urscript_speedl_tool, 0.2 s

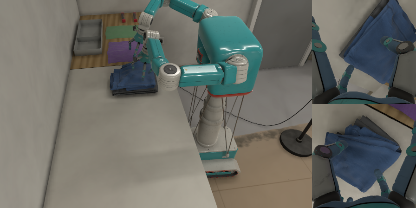R -115 774 1294, -27 96 2, 94 27 -20, 76, tips 0 -49 123, 96 0 108, 0 41 123, -96 0 109. L -80 778 1091, -26 96 2, -96 -26 -7, 76, tips 0 49 123, 96 0 109, 0 -41 123, -96 0 108. Base. Camera 946, 0 69 72, 100 0 0

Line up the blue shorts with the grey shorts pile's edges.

speedl(in_tool([0.014, 0.069, 0.009, -0.10, 0.03, 0.05]), a=5) # right
rq_move(123) # right
set_thumb([0.000, 0.023, 0.000]) # right
set_index([0.000, 0.000, 0.000]) # right
set_middle([0.000, -0.019, 0.000]) # right
set_ring([0.000, 0.000, 0.000]) # right
speedl(in_tool([-0.013, -0.066, 0.011, 0.11, 0.02, -0.04]), a=5) # left
rq_move(124) # left
set_thumb([0.000, -0.023, 0.000]) # left
set_index([0.000, 0.000, 0.000]) # left
set_middle([0.000, -0.002, 0.000]) # left
set_ring([0.000, 0.000, 0.000]) # left
set_base([0.000, 0.000, 0.00])
